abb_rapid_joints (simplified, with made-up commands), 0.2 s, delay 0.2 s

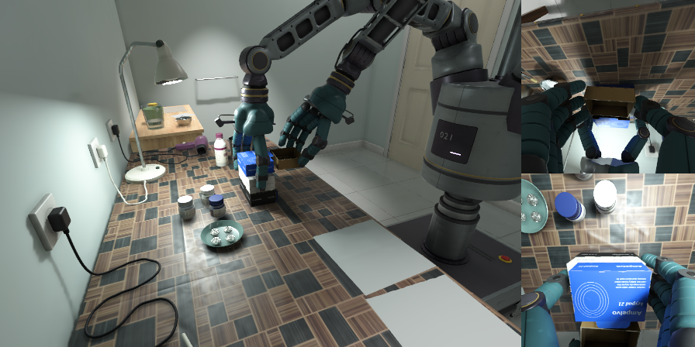R joints -15 75 -29 48 9 57 94, 930 -112 88, 7 0 -100, -3 -100 -1, 143, tips 0 -91 232, 37 81 234, 0 81 234, -37 81 234. L joints -4 56 22 107 -109 36 13, 769 -105 142, 51 -14 -85, 14 99 -7, 107, tips 0 71 232, 37 -59 235, 0 -64 235, -37 -58 234. Torso joints 111. Camera 1160 661 453, -28 -86 -42, -94 33 -4
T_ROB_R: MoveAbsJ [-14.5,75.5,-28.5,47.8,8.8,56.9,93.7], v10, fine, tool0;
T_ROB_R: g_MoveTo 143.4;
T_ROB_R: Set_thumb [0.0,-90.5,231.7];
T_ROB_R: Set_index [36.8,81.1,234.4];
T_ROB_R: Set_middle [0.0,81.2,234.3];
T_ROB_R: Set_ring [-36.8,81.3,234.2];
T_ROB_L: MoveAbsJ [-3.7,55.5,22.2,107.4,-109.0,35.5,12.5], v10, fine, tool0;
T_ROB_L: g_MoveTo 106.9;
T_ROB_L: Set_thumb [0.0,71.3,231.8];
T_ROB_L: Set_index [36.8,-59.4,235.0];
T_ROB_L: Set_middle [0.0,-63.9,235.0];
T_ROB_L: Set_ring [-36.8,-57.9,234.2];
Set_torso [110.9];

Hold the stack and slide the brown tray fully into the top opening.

T_ROB_R: MoveAbsJ [-14.7,75.6,-28.8,47.7,8.6,57.0,94.0], v10, fine, tool0;
T_ROB_R: g_MoveTo 127.9;
T_ROB_R: Set_thumb [0.0,-80.9,232.7];
T_ROB_R: Set_index [36.9,75.7,234.5];
T_ROB_R: Set_middle [0.0,74.7,234.5];
T_ROB_R: Set_ring [-36.9,74.8,234.4];
T_ROB_L: MoveAbsJ [-3.6,55.6,22.1,106.0,-107.3,34.5,10.4], v30, fine, tool0;
T_ROB_L: g_MoveTo 91.8;
T_ROB_L: Set_thumb [0.0,68.8,231.8];
T_ROB_L: Set_index [36.9,-59.0,235.0];
T_ROB_L: Set_middle [0.0,-58.8,234.7];
T_ROB_L: Set_ring [-36.9,-58.1,234.2];
